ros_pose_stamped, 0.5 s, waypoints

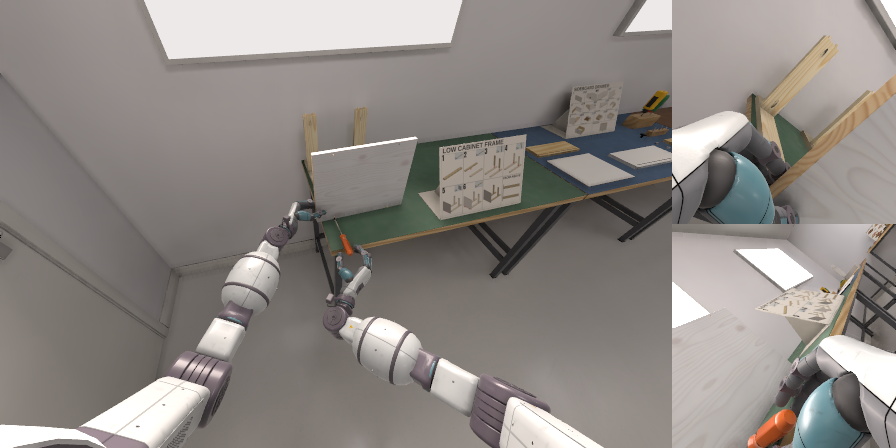R 677 -26 811, 95 33 -1, 32 -93 17, 44, tips 21 26 153, 34 90 154, 9 90 154. L 858 95 861, 44 -87 -24, -89 -45 0, 12, tips 22 -42 153, 33 -74 154, 9 -75 154. Base. Head 2 46. Camera 127 3 1536, 69 3 -72, 4 -100 0
right_pose: {position: {x: 0.6775, y: -0.0257, z: 0.8112}, orientation: {x: -0.688, y: -0.178, z: -0.702, w: 0.056}}
right_gripper: {position: 0.0435}
right_thumb: {thumb_x: 0.0208, thumb_y: 0.0264, thumb_z: 0.1531}
right_index: {index_x: 0.0338, index_y: 0.0902, index_z: 0.1545}
right_middle: {middle_x: 0.0088, middle_y: 0.0905, middle_z: 0.1543}
left_pose: {position: {x: 0.8584, y: 0.0948, z: 0.8613}, orientation: {x: 0.670, y: -0.414, z: 0.525, w: 0.323}}
left_gripper: {position: 0.0120}
left_thumb: {thumb_x: 0.0216, thumb_y: -0.0418, thumb_z: 0.1527}
left_index: {index_x: 0.0331, index_y: -0.0737, index_z: 0.1544}
left_middle: {middle_x: 0.0087, middle_y: -0.0747, middle_z: 0.1539}
base: {forward: 0.0000, left: 0.0000, turn_left: 0.000}
head: {pan: 0.036, tilt: 0.802}

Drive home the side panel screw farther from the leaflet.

right_pose: {position: {x: 0.6776, y: -0.0276, z: 0.8112}, orientation: {x: -0.688, y: -0.178, z: -0.702, w: 0.056}}
right_gripper: {position: 0.0274}
right_thumb: {thumb_x: 0.0214, thumb_y: 0.0335, thumb_z: 0.1531}
right_index: {index_x: 0.0338, index_y: 0.0809, index_z: 0.1545}
right_middle: {middle_x: 0.0088, middle_y: 0.0812, middle_z: 0.1543}
left_pose: {position: {x: 0.8580, y: 0.0942, z: 0.8612}, orientation: {x: 0.669, y: -0.414, z: 0.525, w: 0.324}}
left_gripper: {position: 0.0004}
left_thumb: {thumb_x: 0.0238, thumb_y: -0.0663, thumb_z: 0.1434}
left_index: {index_x: 0.0307, index_y: -0.0570, index_z: 0.1478}
left_middle: {middle_x: 0.0077, middle_y: -0.0595, middle_z: 0.1464}
base: {forward: 0.0000, left: 0.0002, turn_left: 0.000}
